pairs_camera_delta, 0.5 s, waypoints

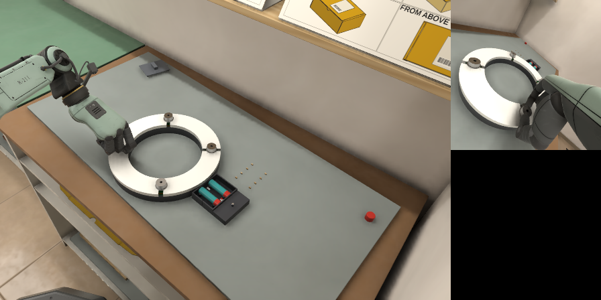R -288 -2 956, 0 70 71, 85 37 -37, 9, tips 23 36 128, 24 75 130, 8 54 75, -14 51 67. Base. Camera 1510, 5 -69 -72

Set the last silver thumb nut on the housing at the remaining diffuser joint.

position x=-2 y=+0 z=+3 rotation rx=-2.2 ry=+26.6 rz=+28.5 grip=-9 thumb thumb_x=+0 thumb_y=+8 thumb_z=-2 index index_x=+2 index_y=-10 index_z=-5 middle middle_x=+0 middle_y=-1 middle_z=+1 ring ring_x=+0 ring_y=+0 ring_z=+0 | base forward=+0 left=+0 turn_left=+0.0
